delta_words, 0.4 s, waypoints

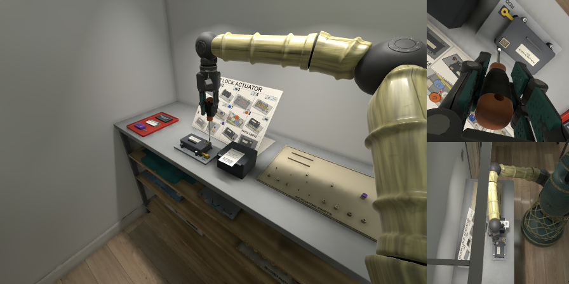R -16 293 682, 1 100 1, -96 1 27, 30. Base. Camera 489, 0 55 83, 100 0 0

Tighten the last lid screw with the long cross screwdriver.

R down 8 away 1 ccw 26 close 30 B500500500
